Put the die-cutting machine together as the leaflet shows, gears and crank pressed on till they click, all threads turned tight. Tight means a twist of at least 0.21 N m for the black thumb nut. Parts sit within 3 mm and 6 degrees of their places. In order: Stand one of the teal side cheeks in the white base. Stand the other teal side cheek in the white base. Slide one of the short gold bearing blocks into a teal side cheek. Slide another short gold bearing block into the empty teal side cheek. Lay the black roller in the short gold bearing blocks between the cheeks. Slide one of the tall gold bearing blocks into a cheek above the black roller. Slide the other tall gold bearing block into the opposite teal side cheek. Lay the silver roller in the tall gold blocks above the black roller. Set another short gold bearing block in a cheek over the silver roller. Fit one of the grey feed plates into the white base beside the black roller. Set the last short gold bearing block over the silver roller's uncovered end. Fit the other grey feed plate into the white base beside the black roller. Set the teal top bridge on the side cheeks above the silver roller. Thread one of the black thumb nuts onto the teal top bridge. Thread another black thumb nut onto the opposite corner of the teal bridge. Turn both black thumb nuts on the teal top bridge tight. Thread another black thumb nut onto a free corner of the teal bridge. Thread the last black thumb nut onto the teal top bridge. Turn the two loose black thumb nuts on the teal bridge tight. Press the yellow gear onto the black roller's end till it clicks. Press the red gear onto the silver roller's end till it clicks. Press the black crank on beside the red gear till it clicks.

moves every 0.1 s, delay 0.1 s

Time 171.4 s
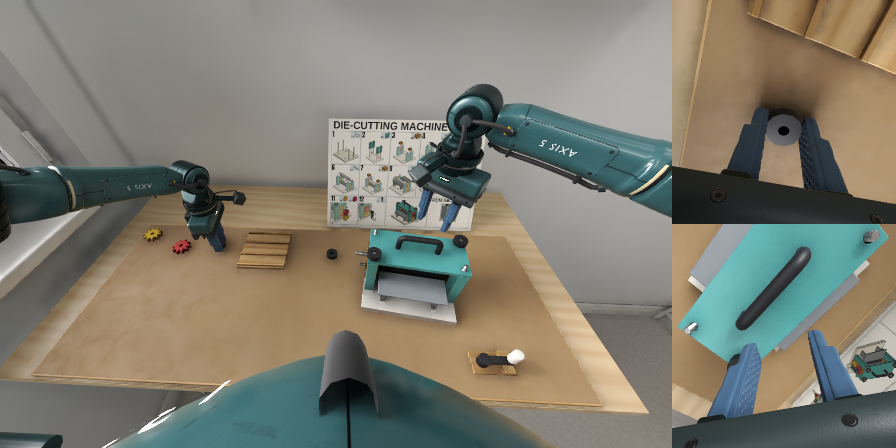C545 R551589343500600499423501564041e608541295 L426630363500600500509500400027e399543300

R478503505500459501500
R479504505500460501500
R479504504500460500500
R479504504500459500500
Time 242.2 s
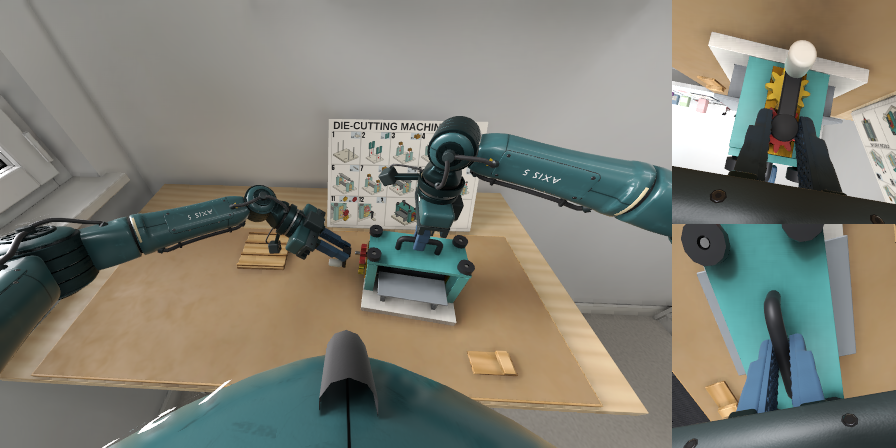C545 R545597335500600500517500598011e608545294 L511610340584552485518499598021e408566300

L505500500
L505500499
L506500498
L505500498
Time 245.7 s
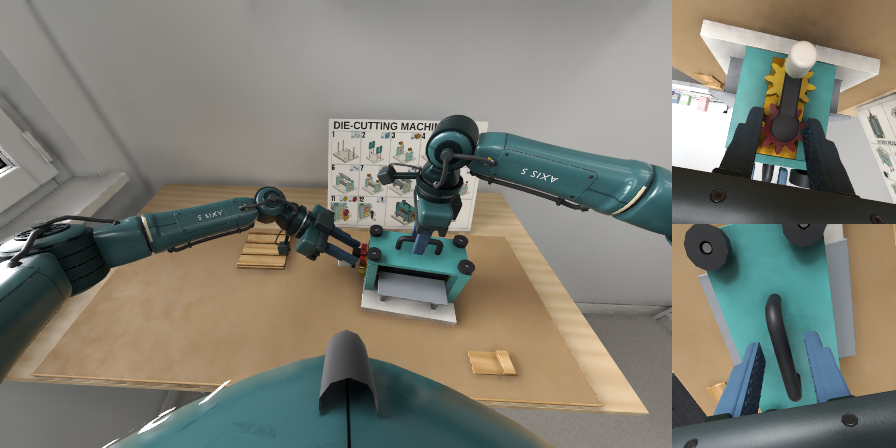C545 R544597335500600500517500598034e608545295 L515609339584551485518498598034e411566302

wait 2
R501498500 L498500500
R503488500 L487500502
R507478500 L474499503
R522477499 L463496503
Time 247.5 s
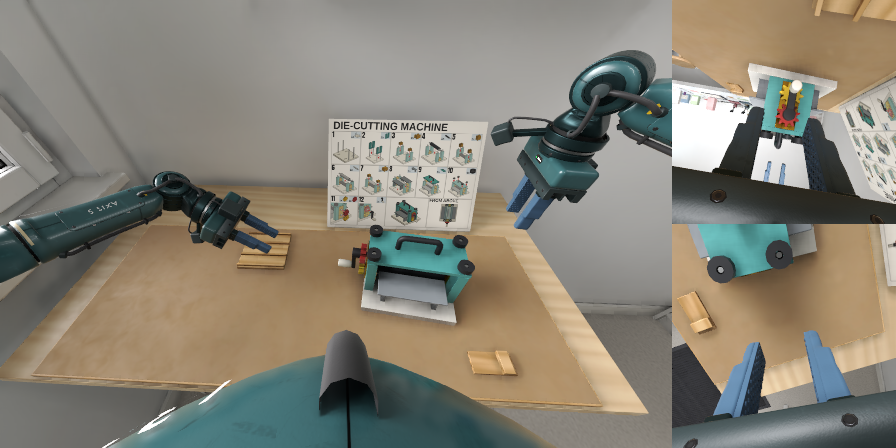C545 R584577333500600500517500598034e627536273 L469602342585551485518498598034e387559285

hold
R500501500
L500500501
R500501500
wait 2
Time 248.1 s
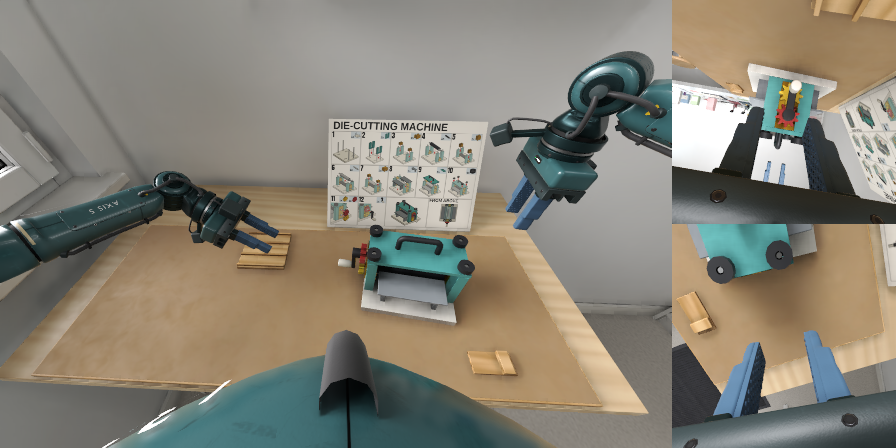C545 R584577333500600500517500598034e627536273 L470602342584551485518498598034e387559285

hold
hold
hold
hold
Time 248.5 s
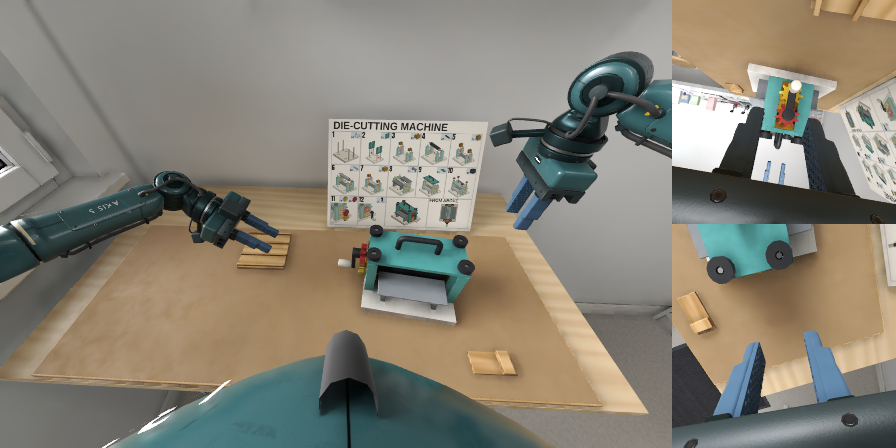C545 R584577333500600500518500598034e627537273 L470602342585551485518498598034e387559285

hold
hold
hold
hold
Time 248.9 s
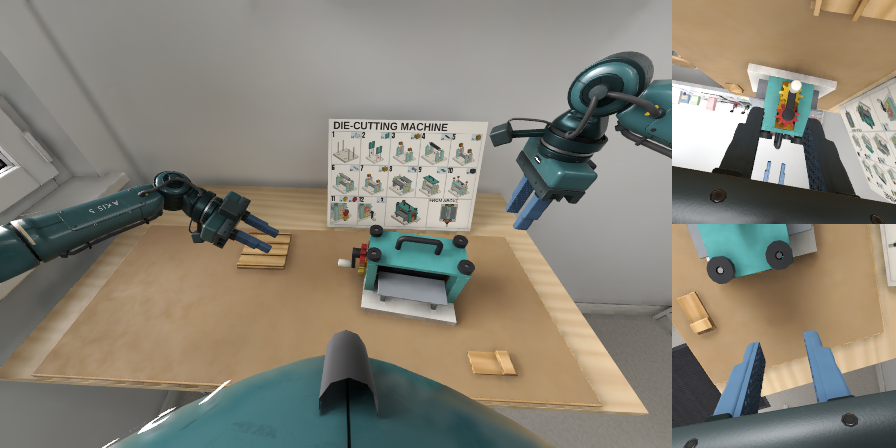C545 R584577333500600500518500598034e627537273 L470602342585551485518498598034e387559285

done
